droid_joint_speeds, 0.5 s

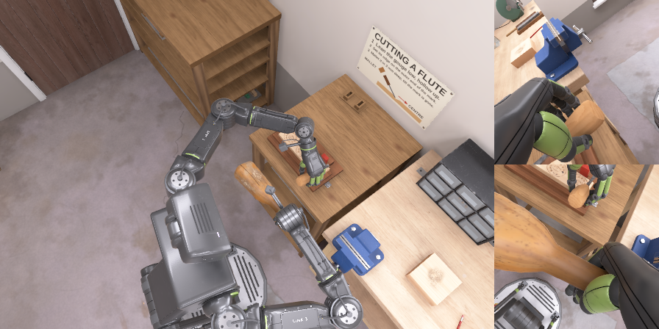R joints 86 19 -74 121 81 -93 90, 311 39 1056, -44 9 -89, 88 26 -41, 0, tips 13 52 118, 20 40 121, 5 35 117, -11 44 118, -26 45 107. L joints 82 47 -85 85 118 -67 -48, 491 164 988, -13 -5 -99, -15 99 -3, 32, tips 17 -23 124, 22 -70 125, 4 -68 126, -12 -64 121, -27 -64 109. Torso joints 457. Base. Camera 107 -254 2278, 14 39 -91, 93 -37 -2

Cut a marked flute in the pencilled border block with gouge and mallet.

[0.00, 0.00, 0.00, 0.00, 0.00, 0.00, 0.00, 1.00, 0.000, 0.000, 0.000, 0.000, 0.000, 0.000, 0.000, 0.000, 0.000, 0.000, 0.000, 0.000, -0.004, -0.002, -0.001, -0.04, 0.32, 0.07, -0.06, 0.30, -0.43, -0.15, 0.83, 0.000, 0.000, 0.000, 0.000, 0.000, 0.000, 0.000, 0.000, 0.000, 0.000, 0.000, 0.000, 0.000, 0.000, 0.000, 0.000, 0.000, 0.000, 0.000]
